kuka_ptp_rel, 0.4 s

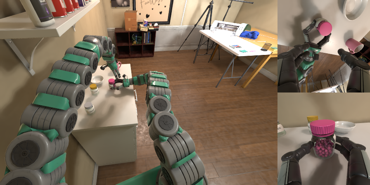R joints -6 26 16 11 70 30 -36, 828 -86 38, 25 95 -18, 97 -26 0, 52, tips 0 -35 145, 12 34 146, -12 34 147. L joints -8 18 -11 8 11 23 -143, 804 -117 173, 36 -15 -92, 92 21 32, 75, tips 0 47 145, 12 -46 147, -12 -46 146. Camera 28 -28 677, 68 -25 -68, -34 -94 0

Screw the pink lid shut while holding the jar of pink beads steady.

R: PTP_REL {A1 1.54, A2 3.09, A3 -2.18, A4 -4.56, A5 5.76, A6 1.10, A7 9.75}
R: GRIP(36.5)
R: SET_middle({middle_x 0.0, middle_y -1.0, middle_z -1.0})
L: PTP_REL {A1 0.02, A2 0.04, A3 0.00, A4 -0.07, A5 -0.05, A6 0.06, A7 0.04}
L: GRIP(75.9)
